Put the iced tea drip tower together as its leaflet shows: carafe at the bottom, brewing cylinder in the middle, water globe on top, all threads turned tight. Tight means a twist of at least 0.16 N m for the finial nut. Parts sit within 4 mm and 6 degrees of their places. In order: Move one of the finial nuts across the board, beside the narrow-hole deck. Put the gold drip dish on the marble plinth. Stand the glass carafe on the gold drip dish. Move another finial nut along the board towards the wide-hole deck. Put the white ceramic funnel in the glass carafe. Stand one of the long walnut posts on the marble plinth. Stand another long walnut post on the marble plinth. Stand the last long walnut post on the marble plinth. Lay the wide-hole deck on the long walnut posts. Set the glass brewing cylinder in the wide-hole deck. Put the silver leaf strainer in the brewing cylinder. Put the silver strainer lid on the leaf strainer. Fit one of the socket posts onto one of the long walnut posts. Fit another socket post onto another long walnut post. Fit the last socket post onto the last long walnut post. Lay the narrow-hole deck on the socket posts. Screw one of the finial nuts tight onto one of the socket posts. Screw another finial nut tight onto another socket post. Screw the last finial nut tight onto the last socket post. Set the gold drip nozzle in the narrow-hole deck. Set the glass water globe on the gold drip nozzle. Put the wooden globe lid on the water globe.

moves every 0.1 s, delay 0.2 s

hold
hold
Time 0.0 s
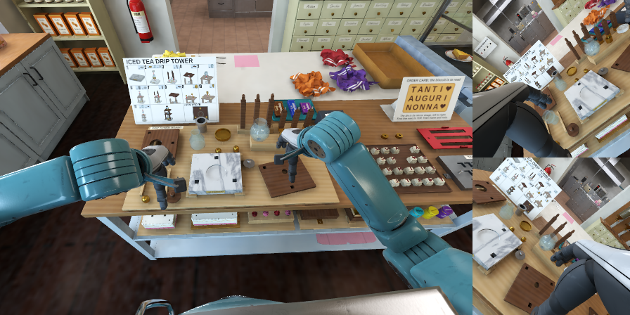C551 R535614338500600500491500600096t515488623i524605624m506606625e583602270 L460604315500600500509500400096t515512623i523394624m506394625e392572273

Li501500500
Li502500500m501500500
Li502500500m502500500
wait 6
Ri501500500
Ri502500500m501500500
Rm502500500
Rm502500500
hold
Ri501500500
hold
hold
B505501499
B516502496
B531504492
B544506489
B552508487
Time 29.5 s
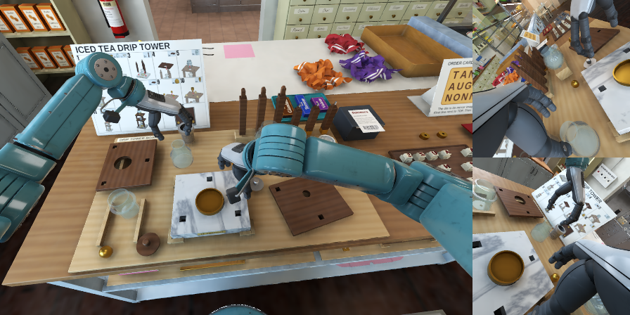C551 R509605322500600500441500580088t515496624i524599625m506599625e594576291 L457608357499600500407499464057t515489624i524417626m506417625e412571285

R557486515499485500500 L499507500
R555486515499486500500
R549487514500488500500
R542489511500491499500
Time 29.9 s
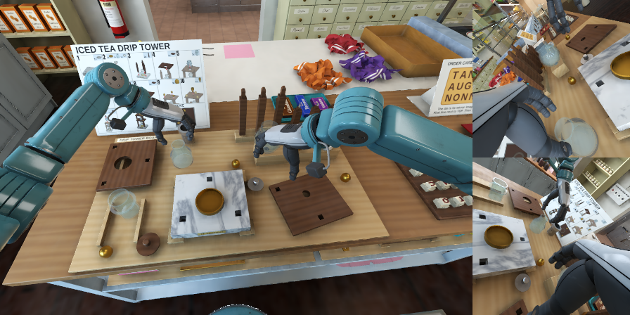C551 R530599327500600500426500567088t515496624i524599625m506599625e615564280 L457611357500600500407499464057t515489624i524417626m506417625e413572285

R530493508499494499500
R519495505500496500500
R510498503500498500500
hold
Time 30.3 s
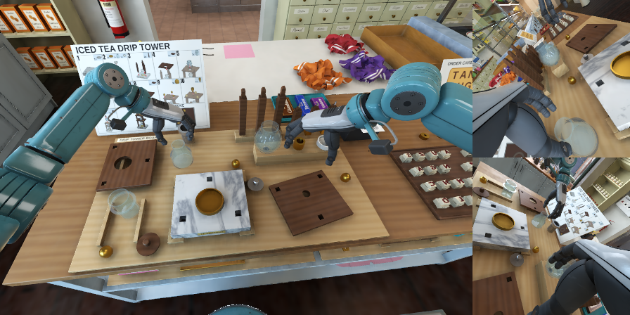C551 R546595332500600500418500557088t515496624i524599625m506599625e622558274 L457611358499600500407499464057t515489624i524417626m506417625e413572285

hold
hold
L500503499
L501507498
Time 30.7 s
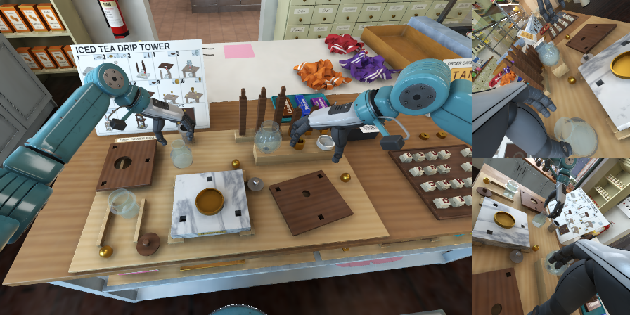C551 R548595332500600500417500556088t515496624i524599625m506599625e622558274 L457611357499600500407499464057t515489624i524417626m506417625e413572285

L500510498
L500511499
L500510499
L501508499t500497500i500503500m500503500
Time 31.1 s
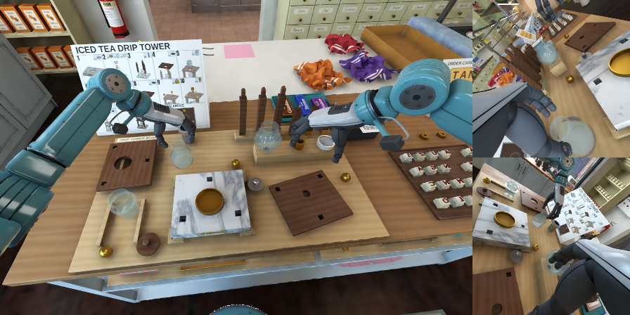C551 R548595332500600500417500557088t515496624i524599625m506599625e622558274 L457616357499600500407499464057t515489624i524417626m506417625e413574284

L500505500t500492500i500508500m500508500
Lt500488500i500512500m500512500
Lt500489500i500512500m501512500
L501500500t500499500i500502500m500501500
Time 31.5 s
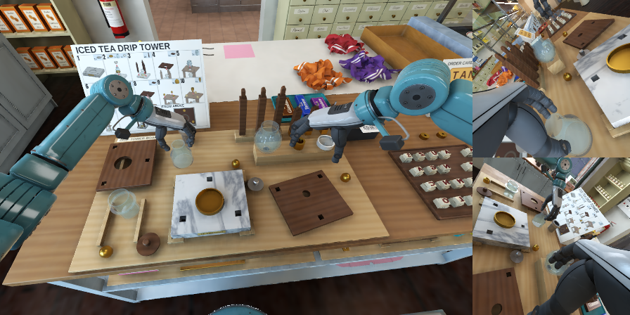C551 R548595332500600500417500557088t515496624i524599625m506599625e622558274 L457617357499600500407499464042t515482625i524424626m506425625e414575284

Lt500493499i499502499m500502499
Lt501485496i499506498m500505497
L500500500t501482495i499509498m500508497
hold
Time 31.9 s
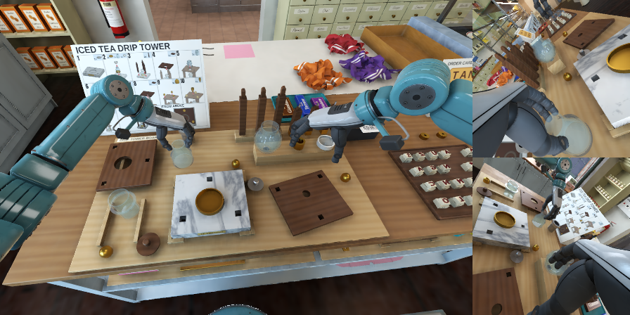C551 R548595332500600500417500557088t515496624i524599625m506599625e622558274 L457617357499600500407499464034t515478624i524428625m506429625e414575284

L500498500t501482496i499511498m500510498
L500492500
L500484500
L501474498t502482496m499509497
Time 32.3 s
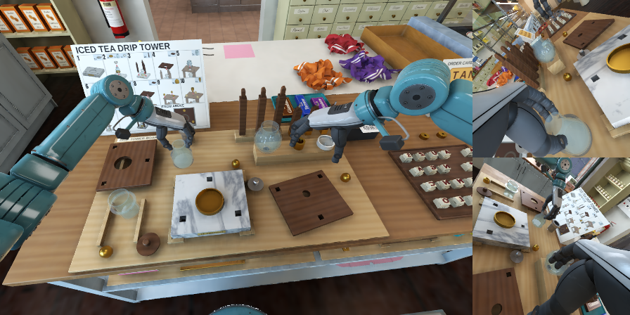C551 R548595332500600500417500557088t515496624i524599625m506599625e622558274 L457616357499600500407499464033t515477624i524429625m507430625e413574284

L503468495
L505467492
L507471489
L510475484
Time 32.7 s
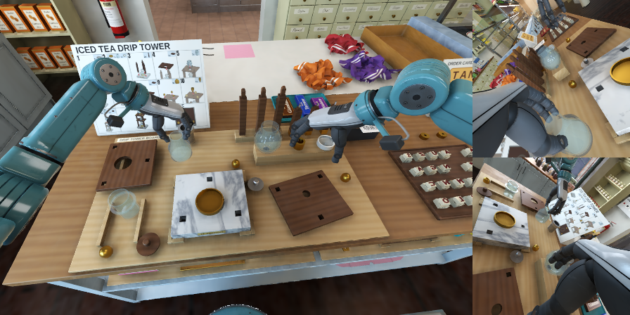C551 R548595332500600500417500557088t515496624i524599625m506599625e622558274 L458604355499600500407499464033t515478624i524429625m506430625e411571284

L512478479
L516482474
L519486470
L522492466
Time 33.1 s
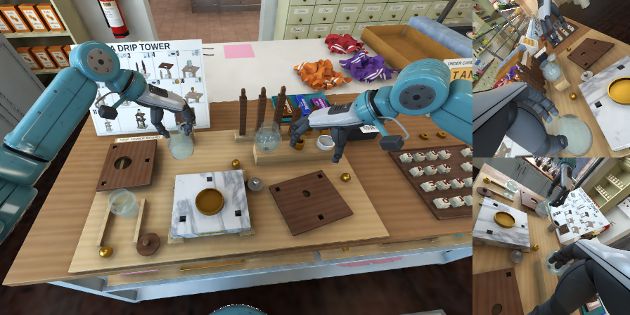C551 R548595332500600500417500557088t515496624i524599625m506599625e622558274 L465594344499600500407499464033t515478624i524429625m506430625e408571283

L524496464
L525501461
L525505460e497510492
L523509463
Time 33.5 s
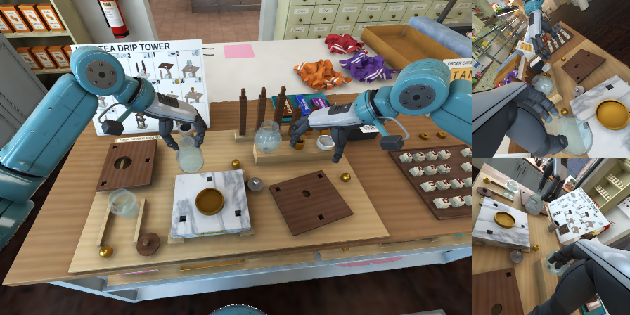C551 R548595332500600500417500557088t515496624i524599625m506599625e622558274 L473592331499600500407499464033t515478624i524429625m506430625e406576279

L519513469499500500500
L514518478
L510521486
L505520493
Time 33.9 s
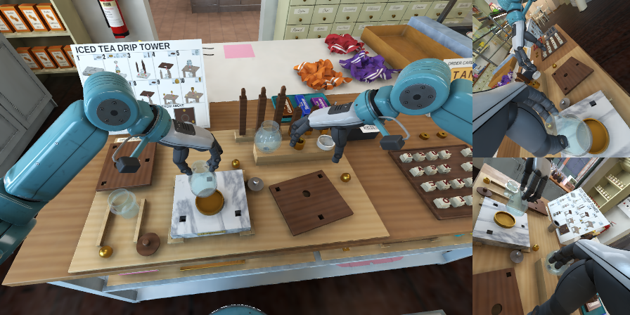C551 R548594332500600500417500556088t515496624i524599625m506599625e622558274 L482598317499600500407499464033t515478624i524429625m506430625e406581275

L502516497
L500510500
hold
hold
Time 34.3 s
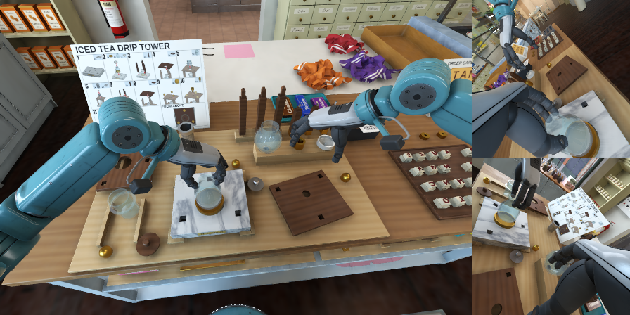C551 R548594332500600500417500557088t515496624i524599625m506599625e622558274 L483605315499600500407499464033t515478624i524429625m506430625e406584272

L500499500
hold
L500500500
L499502500
hold
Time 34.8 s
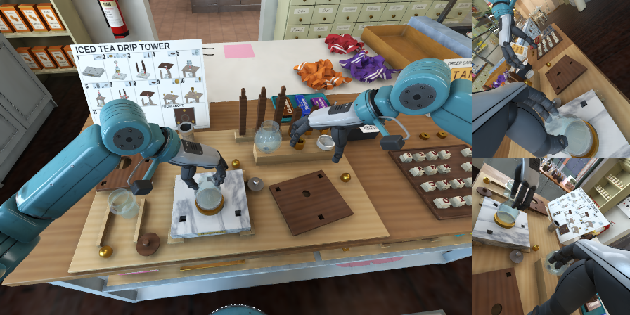C551 R548595332500600500418500557088t515496624i524599625m506599625e622558274 L483605315499600500407499464033t515478624i524429625m506430625e406584272

L499502501500500499500
L500502501
L500502500
L500502499
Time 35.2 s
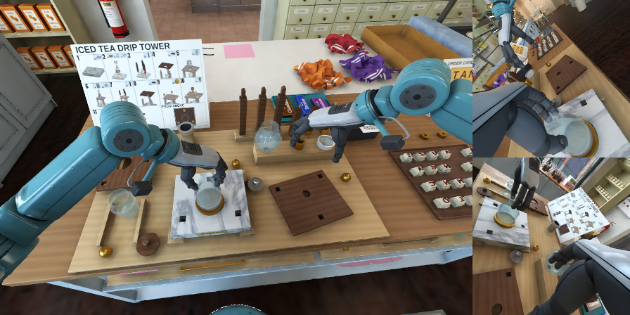C551 R548595332500600500418500557088t515496624i524599625m506599625e622558274 L483606316500600500407500464033t515478624i524429625m506430625e405585271

L500502500
L500503500
L500503500
L500504500
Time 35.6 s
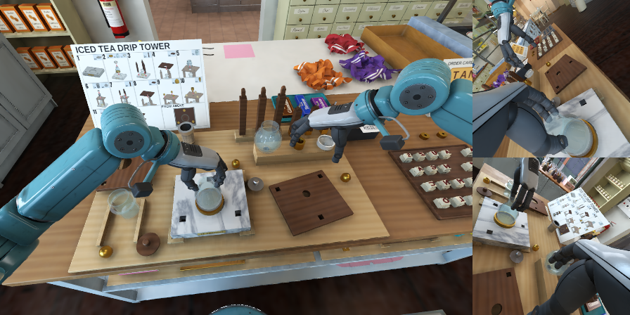C551 R548595332500600500417500557088t515496624i524599625m506599625e622558274 L483607315500600500407500464033t515478624i524429625m506430625e405585271

L500504500
L500504500
L500504500
L500503500
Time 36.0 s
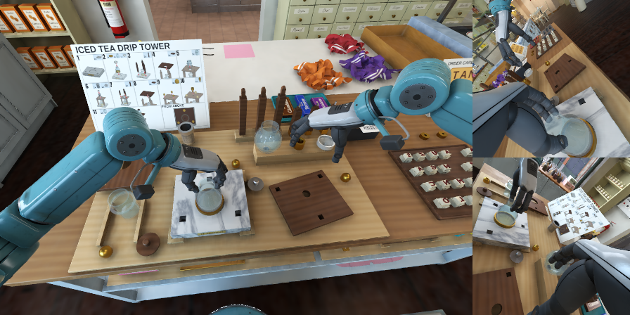C551 R548595332500600500417500557088t515496624i524599625m506599625e622558274 L483609315500600500407500464033t515478624i524429625m506430625e405586270

L500502500
L500502500
hold
L500503500
hold
L500500500
hold
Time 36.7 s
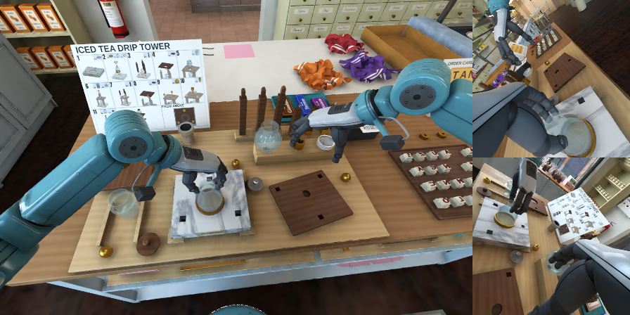C551 R548595332500600500418500557088t515496624i524599625m506599625e622558274 L483610316500600500407500464033t515478624i524429625m506430625e405586270

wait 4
Lt502483496i499509498m500507498
Lt501492499i499504499m500503499
Lt500501500i500499500m500499500
Lt500501500
Lt500501500i500498500m500499500
Lt500502500i500498500m500498500
Lt500504500i500496500m500496500
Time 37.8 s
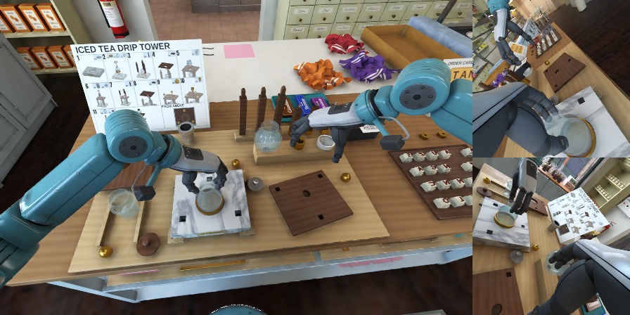C551 R548595332500600500417500557088t515496624i524599625m506599625e622558274 L483610316500600500407500464039t515481624i524426625m506427625e405586270

Lt500508500i500493500m500491500
Lt500506500
Li500496500
hold
hold
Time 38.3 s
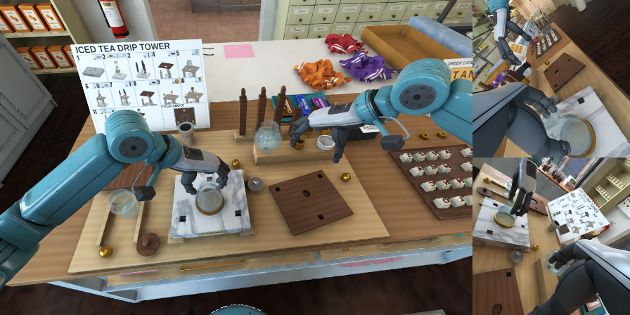C551 R548595332500600500417500557088t515496624i524599625m506599625e622558274 L483610316500600500407500464053t515487624i524419625m506419625e405586270

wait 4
L500499500
L500495500
L500488500
L500481501
L501476503t500498500i500501500m500501500
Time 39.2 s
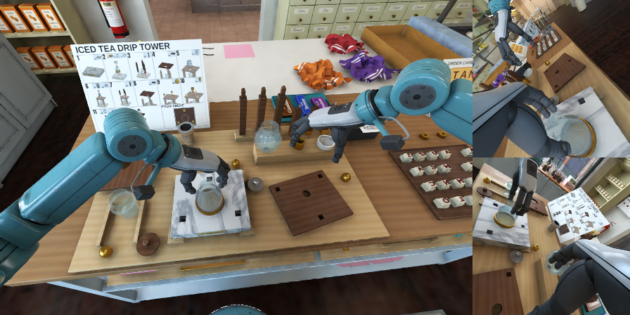C551 R548595332500600500417500557088t515496624i524599625m506599625e622558274 L483608315500600500407500464053t515487624i524419625m506419625e405585271

L504478508t500495500i500505500m500505500
L507484514
L510493521t500496500i500501500m500501500
L513500527500500499500t500501500i500501500m501500500
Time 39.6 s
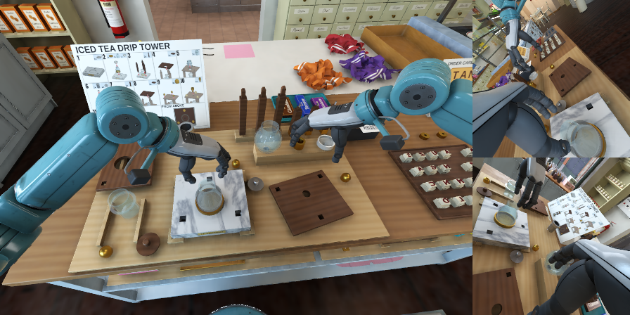C551 R548595332500600500418500557088t515496624i524599625m506599625e622558274 L484599319500600500407500464046t515484624i524423625m506423625e408581276

L517509535501500499500t500498500i500502500m500502500
L520517542501500499500t501492499i499505499m500505499
L521523543501500499500t500499500i499500500m500501500
L520526540i500499500
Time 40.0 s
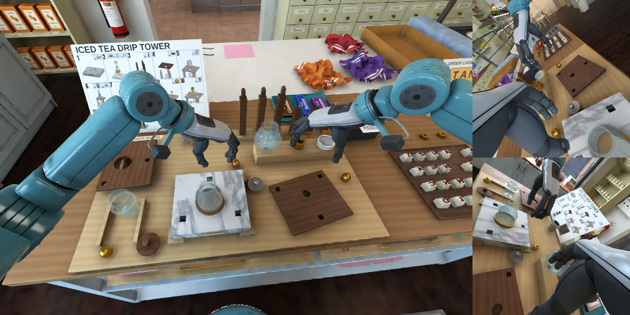C551 R548595332500600500418500557088t515496624i524599625m506599625e622558274 L492603336501600499407501464037t515479624i523427625m506426625e418579283

L516527534502500499500
L512528528t500502500
L509529520
L506529513
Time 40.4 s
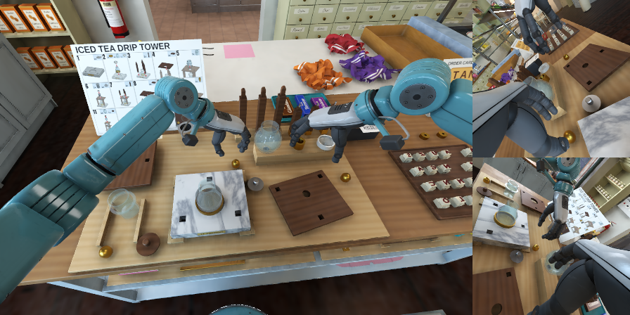C551 R548595332500600500418500557088t515496624i524599625m506599625e622558274 L498613348502600500406502465042t515482624i524425625m506424625e431577287

L503526507501500499500
L501521503
L500513501
L500505500
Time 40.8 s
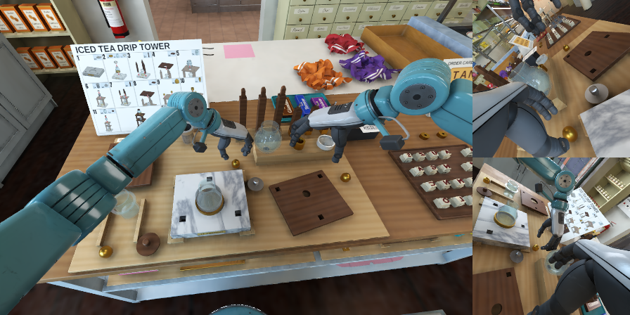C551 R548594332500600500417500557088t515496624i524599625m506599625e622558274 L500624352503600500406503465043t515482624i524425625m506424625e436579287

hold
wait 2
L500502500
L500504500
L500505500
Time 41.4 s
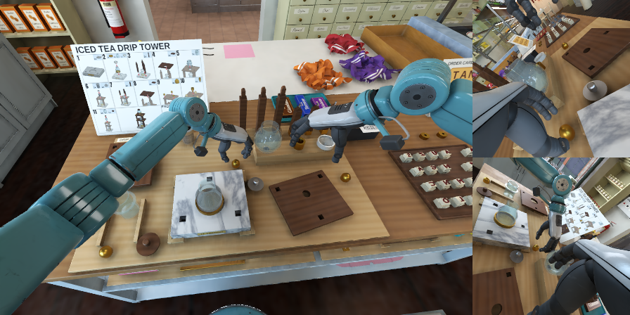C551 R548595332500600500418500557088t515496624i524599625m506599625e622558274 L500625352503600501406503465043t515482624i524425625m506424625e436579286

L500506500
L500506500
L500505500
L500505500
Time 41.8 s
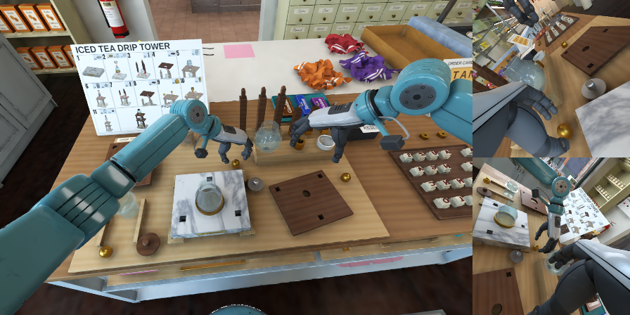C551 R548595332500600500418500557088t515496624i524599625m506599625e622558274 L500628352503600501407503465043t515482624i524425625m506424625e437580286

L500506500
L500506500
L500506500
L500505500
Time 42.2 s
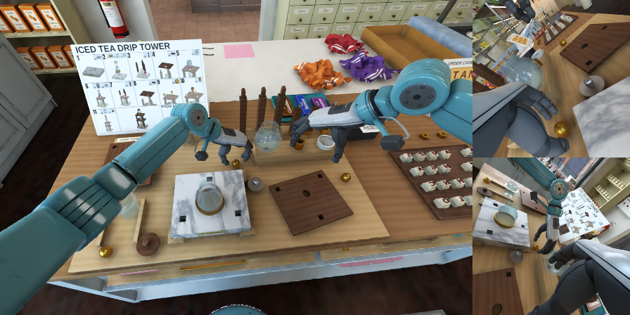C551 R548595332500600500418500557088t515496624i524599625m506599625e622558274 L500631352503600501407503465043t515482624i524425625m506424625e438581285

L500505500
L500505500
L500505500
L500504500
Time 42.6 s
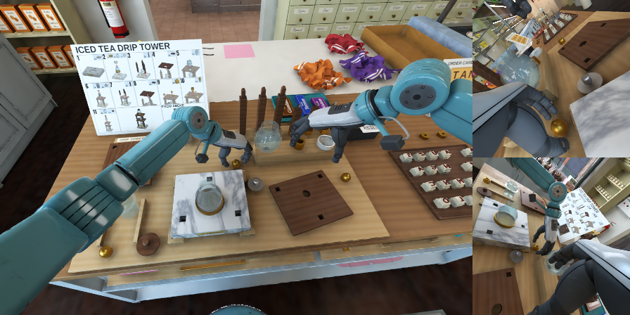C551 R548595332500600500417500557088t515496624i524599625m506599625e622558274 L500633352503600501406503465043t515482624i524425625m506424625e438581285

L500503500
L500502500
L500502500
L500500500
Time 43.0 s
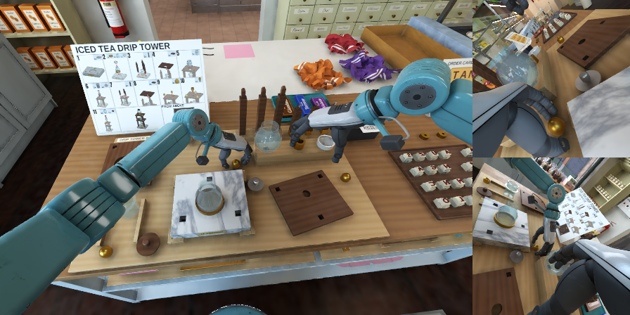C551 R548595332500600500417500557088t515496624i524599625m506599625e622558274 L500634352503600501406503465043t515483624i524425625m506424625e439581285

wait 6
Lt500494500i500506500m500506500
Lt500488500i500511500m500511500
Lt500488500i500512500m500512500
Lt500489500i500507500m500507500
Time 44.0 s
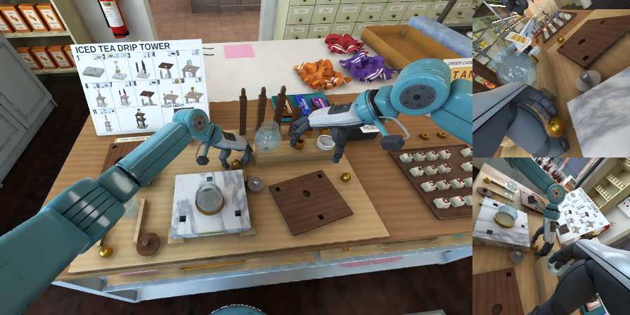C551 R548594332500600500417500557088t515496624i524599625m506599625e622558274 L500634352503600501407503465032t515477624i524430625m506430625e439581285

L500500500t500498499i500501499m500501499
Lt501493498i499502499m500503498
L500500500t501489496i499505498m500505497
Lm500505498
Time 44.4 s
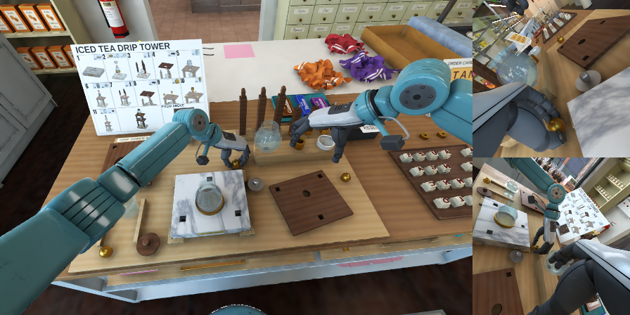C551 R548595332500600500417500557088t515496624i524599625m506599625e622558274 L500634352503600501407503465022t515472624i524435625m506435625e439581285

Lt501489497i499506498m500506498
Li499506499
hold
hold
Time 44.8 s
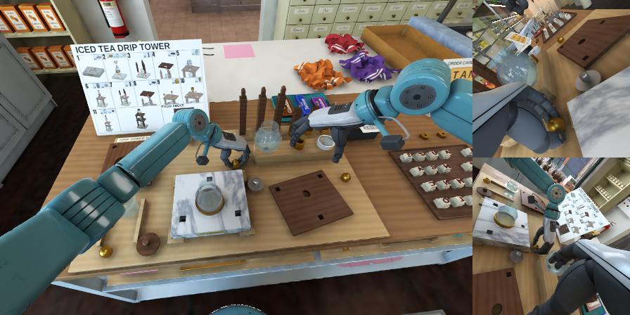C551 R548595332500600500417500557088t515496624i524599625m506599625e622558274 L500634352503600501407503465020t515470624i524436625m507436624e439581285

hold
L500492500
L498483500
L493477500
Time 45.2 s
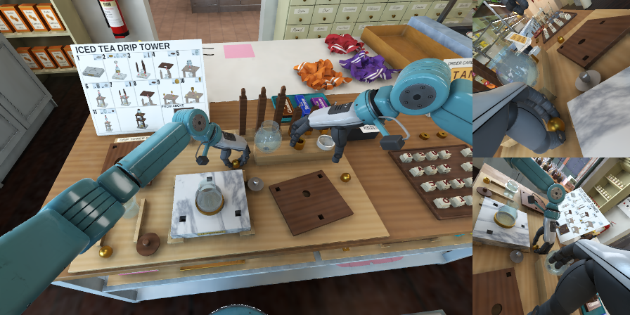C551 R548595332500600500418500557088t515496624i524599625m506599625e622558274 L500634352503600501407503465020t515471624i524436625m507436624e438581285

L485476500
L474479500
L464482500
L454487500
